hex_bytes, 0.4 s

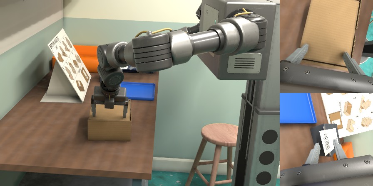R -35 560 2157, -86 47 -21, -49 -87 3, 38. L -91 559 1423, -4 88 48, 100 3 3, 100. Base. Camera 653, 1 32 95, 100 -4 0

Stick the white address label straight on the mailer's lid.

7DB82487F7C48027F9A7B800800800800800800177800800800
